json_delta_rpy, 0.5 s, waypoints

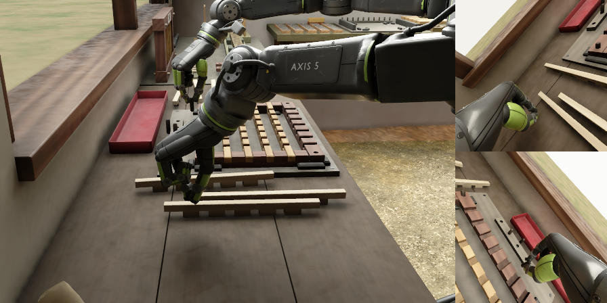R 658 -65 74, 0 -1 -100, 71 70 -1, 0, tips 15 37 124, 16 57 125, 6 44 69, -10 41 61, -21 40 55. L 484 389 47, -1 -1 -100, -100 -1 1, 0, tips 14 -38 124, 19 -49 125, 6 -44 68, -10 -41 60, -21 -40 55. Base. Camera 220 1016 378, 28 -89 -36, -95 -30 -1

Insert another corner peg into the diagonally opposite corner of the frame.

{"right": {"position": {"x": -88.2, "y": -80.0, "z": 14.2}, "rotation": {"roll": 0.1, "pitch": 0.2, "yaw": 0.0}, "thumb": {"thumb_x": 0.5, "thumb_y": 6.7, "thumb_z": -2.1}, "index": {"index_x": 0.8, "index_y": -6.6, "index_z": -1.8}, "middle": {"middle_x": 0.1, "middle_y": 0.1, "middle_z": -4.7}, "ring": {"ring_x": 0.0, "ring_y": 0.5, "ring_z": -3.3}, "little": {"little_x": -0.4, "little_y": 0.9, "little_z": -3.3}}, "left": {"position": {"x": -0.7, "y": -0.7, "z": 0.7}, "thumb": {"thumb_x": 0.4, "thumb_y": -4.2, "thumb_z": -1.5}, "index": {"index_x": -0.6, "index_y": -1.5, "index_z": 0.1}, "middle": {"middle_x": 0.0, "middle_y": 0.0, "middle_z": -0.1}, "ring": {"ring_x": -0.1, "ring_y": -0.1, "ring_z": -0.1}, "little": {"little_x": 0.4, "little_y": 0.0, "little_z": -0.1}}, "base": {"forward": -0.3, "left": 0.0, "turn_left": 0.0}}
